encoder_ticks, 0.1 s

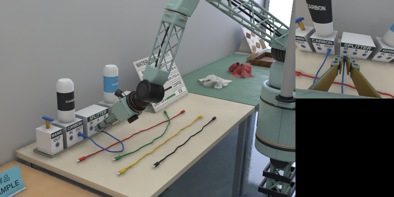R joints -62 56 104 80 -44 -26, 655 673 72, 77 -1 -64, -1 -100 1, 12. Torso joints 165. Camera -370 1886 748, 51 -80 -32, -84 -55 2
1346,2690,3228,2961,1549,1748,12,165

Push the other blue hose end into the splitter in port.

1350,2690,3230,2946,1554,1758,0,165
